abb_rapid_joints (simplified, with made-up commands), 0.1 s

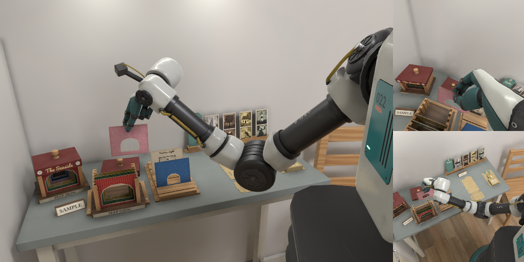R joints 35 15 98 -10 -91 63, 589 -381 216, 40 14 -90, 45 -89 6, 0, tips 15 41 123, 23 53 125, 6 52 125, -10 43 56, -22 42 51. Torso joints 364. Base. Camera 235 369 526, 18 -91 -38, -98 -19 -2
MoveAbsJ [34.7,15.0,98.0,-10.2,-90.8,63.2], v10, fine, tool0;
g_MoveTo 0.0;
Set_thumb [15.1,40.8,123.4];
Set_index [23.2,52.8,125.1];
Set_middle [5.9,52.1,125.0];
Set_ring [-10.1,42.9,56.0];
Set_little [-22.0,42.1,50.7];
Set_torso [364.1];
Set_base [0.0,0.0,0.0];

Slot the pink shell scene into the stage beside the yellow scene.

MoveAbsJ [36.9,6.4,94.4,-18.8,-89.2,62.4], v400, fine, tool0;
Set_thumb [16.3,53.4,118.9];
Set_index [21.8,46.2,122.4];
Set_middle [5.4,46.1,121.9];
Set_ring [-10.2,43.2,55.8];
Set_little [-21.6,42.2,50.5];
